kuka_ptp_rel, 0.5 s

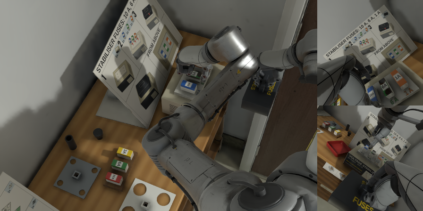R joints -16 34 -19 133 19 -67 12, 404 -283 953, 0 0 -100, 93 36 0, 7, tips 17 40 134, 25 63 136, 7 64 135, -11 64 131. L joints 52 -1 -75 78 13 -98 105, 581 -143 978, 0 0 -100, -93 -36 0, 39, tips 12 -13 134, 16 -89 135, 6 -47 80, -11 -43 71. Torso joints 930. Camera 60 445 2019, 41 -35 -84, -70 -71 -5

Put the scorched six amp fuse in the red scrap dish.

R: PTP_REL {A1 0.01, A2 -0.06, A3 -0.08, A4 0.14, A5 -0.16, A6 -0.15, A7 0.06}
R: GRIP(0.0)
L: PTP_REL {A1 6.35, A2 -2.01, A3 -10.66, A4 -8.60, A5 9.59, A6 8.69, A7 8.34}
L: GRIP(34.2)
L: SET_thumb({thumb_x 1.2, thumb_y -3.2, thumb_z 0.0})
L: SET_index({index_x 0.0, index_y 5.2, index_z 0.0})
